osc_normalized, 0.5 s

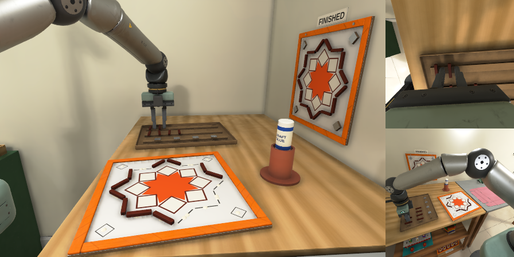R 407 553 804, 0 0 -100, 99 10 0, 24. Base. Camera 492 -230 1024, 5 96 -29, 100 -5 -1

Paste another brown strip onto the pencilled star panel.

[0.000, 0.000, 0.000, 0.000, 0.000, 0.000, 0.89, 0.000, 0.000, 0.000]
